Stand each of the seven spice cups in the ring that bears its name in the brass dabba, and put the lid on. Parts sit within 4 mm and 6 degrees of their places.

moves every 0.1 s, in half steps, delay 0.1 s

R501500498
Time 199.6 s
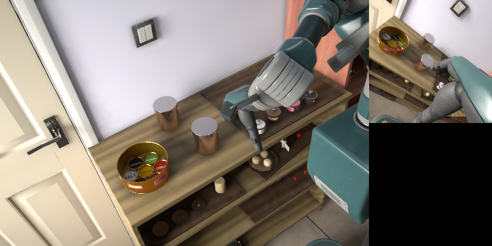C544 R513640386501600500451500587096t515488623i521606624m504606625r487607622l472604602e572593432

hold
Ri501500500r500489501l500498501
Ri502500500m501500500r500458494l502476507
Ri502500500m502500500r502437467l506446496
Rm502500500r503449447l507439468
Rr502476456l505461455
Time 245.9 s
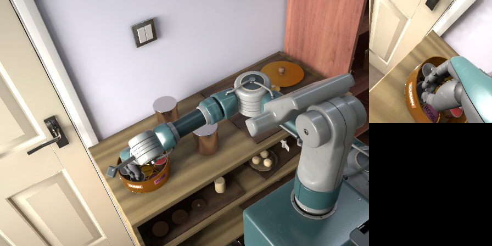C544 R434710415500600500437500578005t516535625i525554626m506557625r490542558l478541552e526654430

Rt500499500i500502500m500502500
R501492498t500499500i500503500m500503500
R501488498t500498500i500503500m500503500
R501470498t500493499i500510499m500508499r500499502l500499502
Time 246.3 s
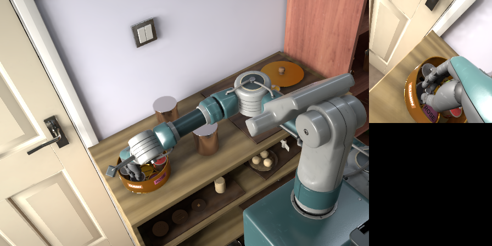C544 R434709415500600500437500578010t516533625i525556626m506559626r490542558l478541552e526654430

R501452498t500488499i499515499m500512499r500499505l500498503e501482498
R501432498t499489500i499514500m500512500r500500504l500499502e504476500
R507428503t499493500m500507500r500500504l500500502
R525436518500502500500l501500502
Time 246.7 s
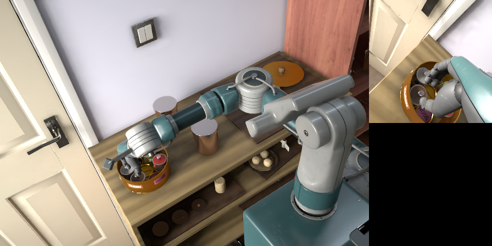C544 R434700415500600500437500578032t516523624i524570625m506571625r490541562l478540555e526650430

R549458533500504500500i500501500r500500502
R569476551500508500500r500500502l500500502
R586490561500512500500l500500502
R593498566500516500500r500499501
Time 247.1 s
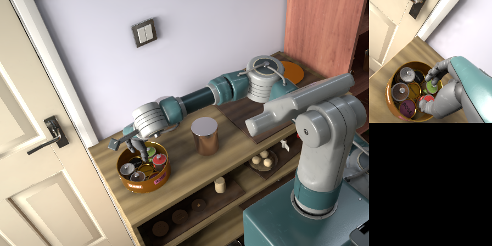C544 R443690422500600500439500579038t515520624i524573626m506573625r490541564l479540557e535645435

R593500566501518498500r500499501
R593500566501520498500l501500501
R591498566501520498500
R590498567500522500500
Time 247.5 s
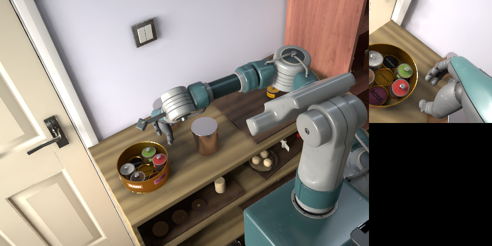C544 R462690436500600500450500586038t515520624i524573626m506573625r490540566l478540559e554645442

R590500567500524500500
R593500566501524498500
R591500566501524498500
R591498566500524500500
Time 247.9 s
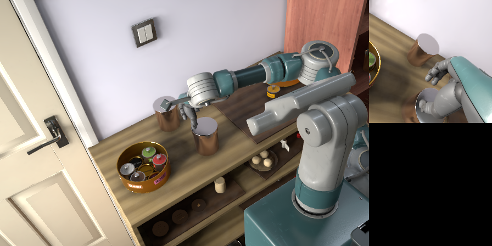C544 R482690451499600500465500593038t515520624i524573626m506573625r490540566l479540559e572646445

R591500566500524500500
R593500566501524498500
R591500566501524498500
R590498567501524498500
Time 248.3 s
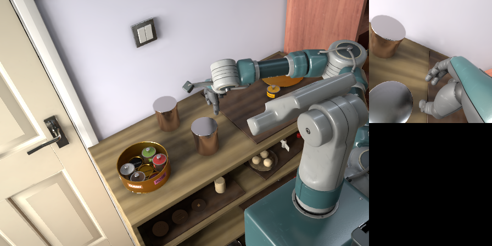C544 R501690465499600500481500598038t515520624i524573626m506573625r490540566l479540559e589647444

R590498567500524500500
R593498566500524500500
R593498566501522498500
R591498566501522498500
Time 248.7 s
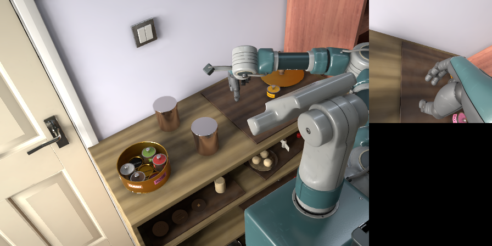C544 R520690479499600500498500600038t515520624i524573626m506573625r490540566l479540559e603649441

R591500566500520500500
R591502566500518500500
R589506565501516498500
R577526557503514499500
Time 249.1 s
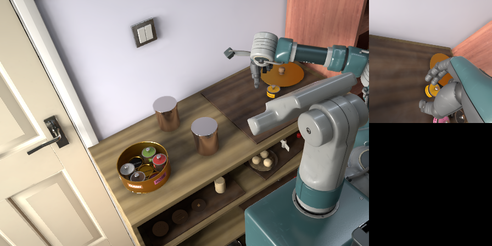C544 R540690493499600499513501599038t515520624i524573626m506573625r490540566l479540559e613652437

R564546547503512499500
R545554531
R529542518
R513524506500500500500
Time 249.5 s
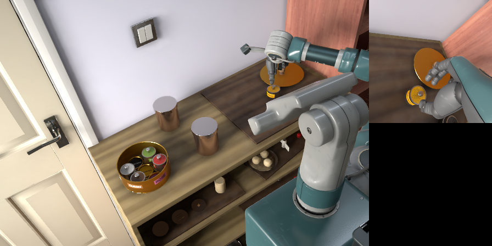C544 R554698504500600500521500598038t515520624i524573626m506573625r490540566l479540559e619655434

hold
hold
hold
hold
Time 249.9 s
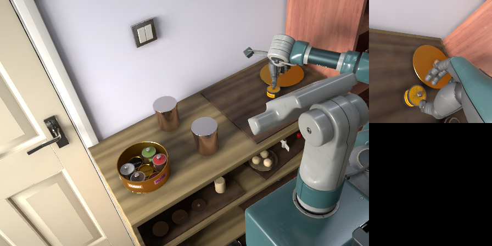C544 R555702505500600500521500598038t515520624i524573626m506573625r490540566l479540559e620656434

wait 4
R495508496t500505500i500494500m500496501
R494518493
R494526493t500505500i500494500m500495500e497500501
R498524495t500504500i500494500m500494500
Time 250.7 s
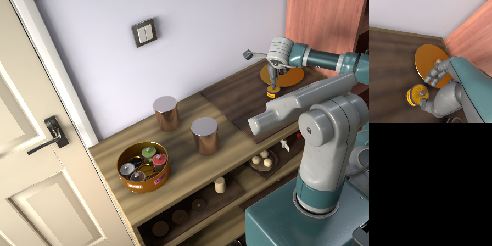C544 R555704504500600500521500598030t515524624i524568626m506570626r490540566l479540559e619657434

R498518495t500504500i500494500m500494500
R500514496t500504500i500493500m500495500
R499508497t500504500i500493500m500494500
Rt500504500i500493500m500494500
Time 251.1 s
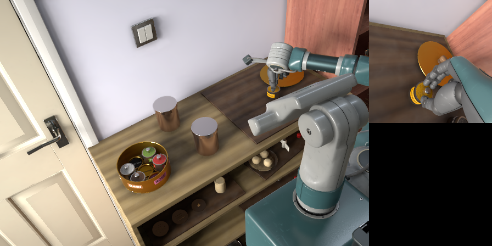C544 R555708504500600500521500598018t515529624i524561626m506563626r490540566l479540559e620657434

Rt500504500i500493500m500494500
Rt500505500i500493500m500494500
Rt500505500m500494500
Rt500502499i499497499m500499499
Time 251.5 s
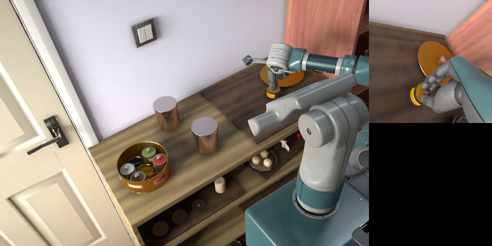C544 R555708504500600500521500598007t515533625i524553627m506557626r490540566l479540559e619657434

Rt500506498i499496498m500497498r500500499l500500499
Rt500508497r500500497l500500497
Ri499496499m500496498
Rt501506498i499497499r500500497
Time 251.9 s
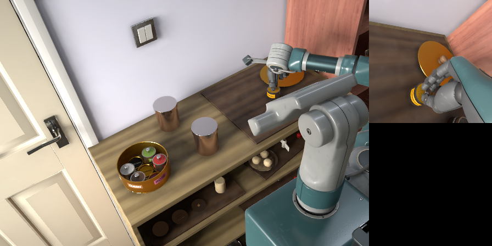C544 R555708504500600500521500598005t515534624i524552626m506556626r490540564l479540557e619657434

R499494497t501505499r500500497l500501498
R501478498
R501454498r500501498
R500424496
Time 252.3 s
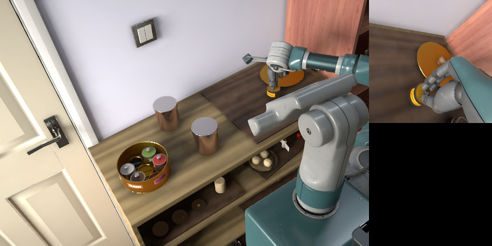C544 R555706504500600500521500598006t515533624i524552626m507556625r490540561l478541555e619657434

R496404494
R485398489500498500500t500508498r500501499l500500499
R472406480500494500500
R447432463500490500500t501508498i499496499r500501498l500500499
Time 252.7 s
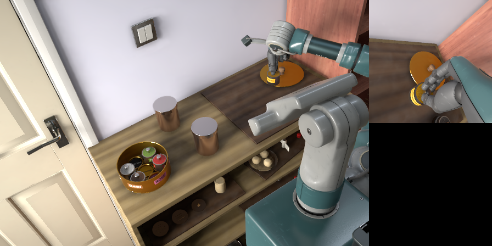C544 R553687503500600500520500598005t515534624i524552626m507556625r490541560l478541554e618652434

R426456449500488500500l501500499
R410480442501484498500
R407490438500482500500m499495498r500500499e459482517
R406500435500480500500
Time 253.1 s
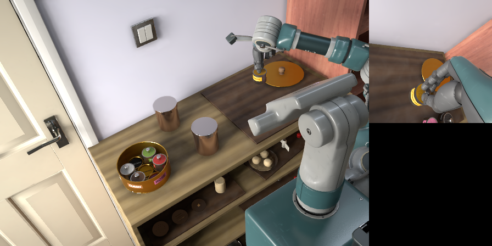C544 R537679493500600500510500599005t515534624i524552626m507556625r490542559l479541553e612648437

R406498435500480500500
R405500437500478500500
R405498437499478502500
R406498435499476502500
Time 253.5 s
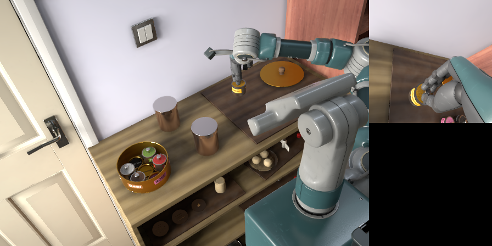C544 R518679481500600500495500600005t515534624i524551626m506556625r490542558l479541553e602645441

R406498435500476500500
R405498437500476500500
R405498437500476500500
R406498435500474500500
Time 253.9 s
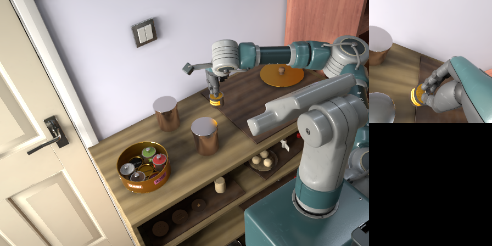C544 R498679468500600500478500598005t515534624i524551626m506556625r490542558l479541553e588644444

R406498435500474500500
R406498435499476502500
R407498438499476502500
R407498438500476500500
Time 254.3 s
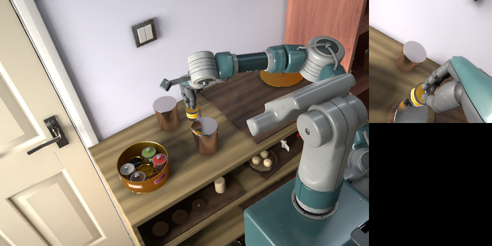C544 R479679455500600500461500592005t515534624i524551626m506556625r490542558l479541553e572642444

R408498436500478500500
R406498435502480501500
R408500436502482501500
R407504438499482502500
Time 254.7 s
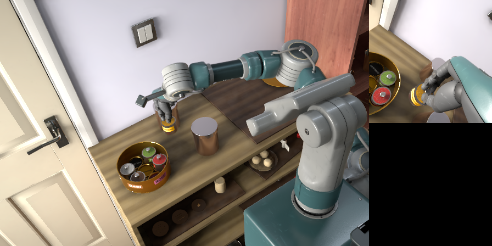C544 R459679443500600500447500585005t515534624i524551626m506556625r490542558l479541553e555641442

R411512440499484502500
R425532448500486500500
R442552458502488501500
R460556471
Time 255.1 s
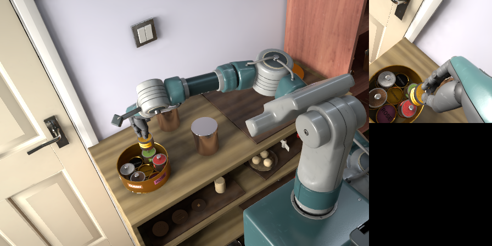C544 R442684432501600500438501578005t515534624i524551626m506556625r490542558l479541553e539642436

R475544482
R487522490
R496508494
hold
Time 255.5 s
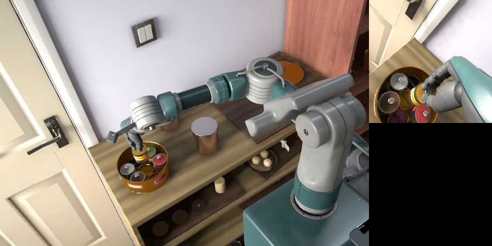C544 R437692429500600500437500577005t515534624i524551626m506556625r490542558l479541553e533647434

hold
hold
hold
R501498498t500508498m500496499l500500499
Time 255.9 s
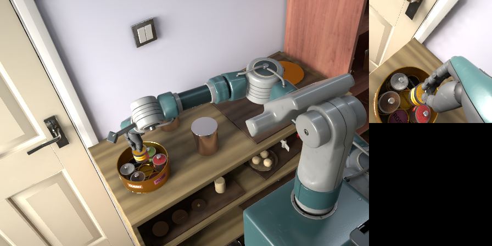C544 R437692429500600500437500577005t515534624i524551626m506556625r490542558l479541553e533647434

R503498499
hold
hold
hold
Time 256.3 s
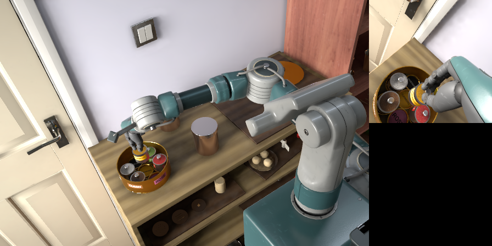C544 R438692429500600500437500577005t515534624i524551626m506556626r490542558l479541552e533647434

R498518495497500497500
R496538494497500492500
R496556494497500492500
R495560496498500495500
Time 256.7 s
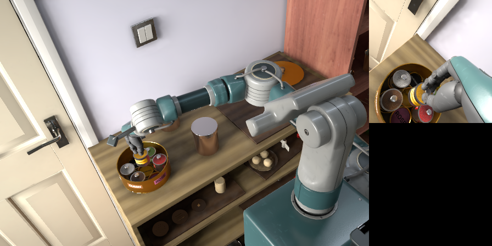C544 R437697428503600499437503577005t515534624i524551626m506556626r490542558l479541552e532648434

R498552495
R499534497501500498500
R501524498i499497499m500495497
R501518498
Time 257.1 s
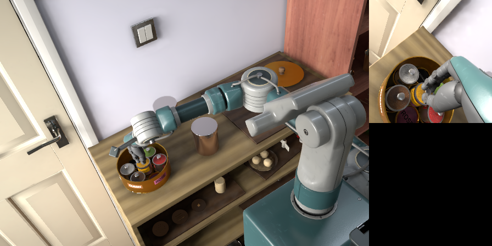C544 R437707428505600498437505577005t515534624i524551626m506556626r490542558l479541552e530653433

R501510498
hold
hold
R502500496503500503500
